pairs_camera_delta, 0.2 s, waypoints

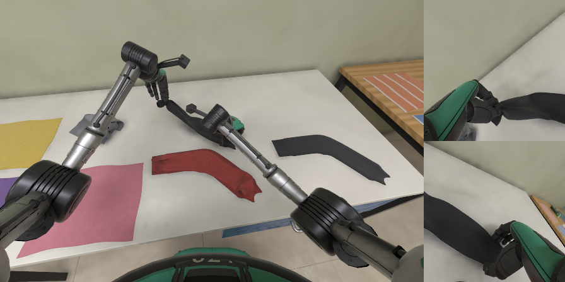R 55 -15 688, 0 62 78, 55 -66 52, 54, tips 15 12 124, 21 81 125, 4 81 125, -13 82 122, -28 83 109. L -169 -159 634, 0 62 79, 14 78 -61, 0, tips 15 -40 125, 21 -52 126, 6 -50 125, -13 -47 121, -28 -49 110. Base. Head 0 49. Camera 1359, 0 -61 -79

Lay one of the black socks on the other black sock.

R: position x=+1 y=+2 z=+3 grip=-1 thumb thumb_x=+0 thumb_y=+0 thumb_z=+0 index index_x=+0 index_y=+0 index_z=+0 middle middle_x=+0 middle_y=+0 middle_z=+0 ring ring_x=+0 ring_y=+0 ring_z=+0 little little_x=+0 little_y=+0 little_z=+0 | L: position x=+0 y=+0 z=+0 thumb thumb_x=+5 thumb_y=-41 thumb_z=-23 index index_x=-2 index_y=+24 index_z=-12 middle middle_x=-1 middle_y=+10 middle_z=-5 ring ring_x=+0 ring_y=+0 ring_z=+0 little little_x=+0 little_y=+0 little_z=+0
